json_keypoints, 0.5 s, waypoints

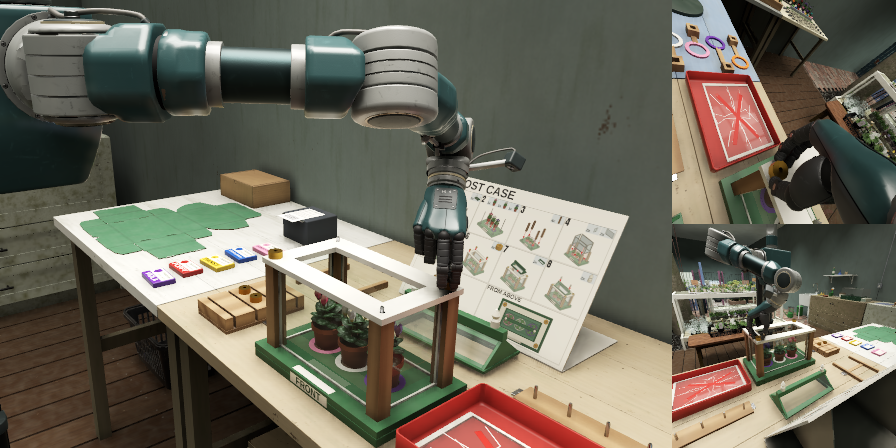R 534 -314 213, 0 0 -100, -80 -60 0, 18, tips 17 31 124, 24 64 125, 6 65 125, -10 43 56, -22 42 51. Base. Camera -139 -849 565, 61 73 -30, 77 -64 1
{"arm": {"points": [533.7, -313.2, 332.6, 549.5, -302.0, 212.7, 519.0, -325.1, 212.6], "thumb": [16.9, 31.2, 123.8], "index": [23.9, 64.3, 124.8], "middle": [6.1, 64.6, 125.1], "ring": [-10.0, 43.2, 56.0], "little": [-21.9, 41.9, 51.0]}, "base": [0.0, 0.0, 0.000]}

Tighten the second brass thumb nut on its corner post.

{"arm": {"points": [530.6, -315.3, 331.5, 541.8, -320.5, 211.5, 520.7, -309.1, 211.4], "thumb": [15.7, 41.8, 120.9], "index": [23.0, 59.9, 123.8], "middle": [6.0, 59.3, 123.2], "ring": [-10.1, 43.5, 55.9], "little": [-21.5, 41.9, 50.9]}, "base": [-0.7, 0.4, 0.000]}
